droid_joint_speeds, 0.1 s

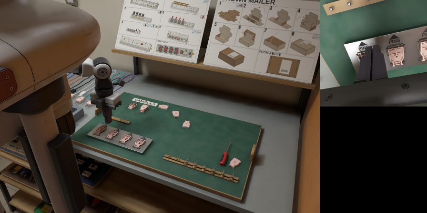R joints -79 100 98 130 87 78 131, 594 97 871, -1 -1 -100, 0 -100 1, 0. Torso joints 633. Base. Camera -130 -481 1505, 76 37 -54, 43 -90 0

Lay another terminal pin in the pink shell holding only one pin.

[-0.06, -0.03, 0.07, -0.04, 0.06, -0.03, 0.10, 1.00, 0.000, 0.000, 0.000, 0.00]
